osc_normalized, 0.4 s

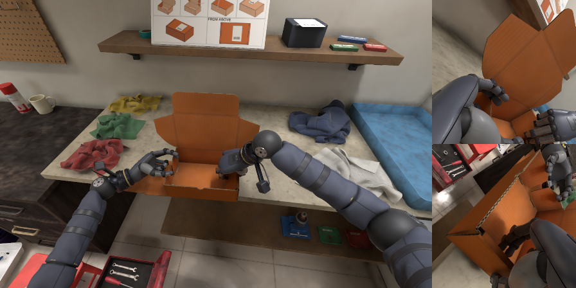R 532 6 862, 36 -14 -92, -8 98 -18, 32, tips 15 25 123, 23 73 125, 6 71 124, -10 41 62, -22 40 56. L 514 216 905, 2 -100 -2, -100 -2 -10, 57, tips 18 -12 125, 24 -84 125, 8 -85 125, -10 -40 65, -21 -39 59. Base. Head 8 44. Camera 131 11 1393, 71 10 -69, 14 -99 0

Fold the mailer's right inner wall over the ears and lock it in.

[-0.001, -0.033, -0.011, 0.037, 0.004, 0.029, 0.87, 0.002, 0.047, -0.014, 0.001, -0.045, -0.010, 0.000, -0.046, -0.005, 0.004, 0.005, -0.008, 0.000, 0.000, 0.000, 0.000, 0.000, 0.000, 0.000, 0.000, 0.000, -0.21, 0.000, 0.000, 0.000, 0.000, 0.000, 0.000, 0.000, 0.000, 0.000, 0.000, 0.000, 0.000, 0.000, 0.000, 0.000, 0.000, 0.000, 0.000, 0.000, 0.000]
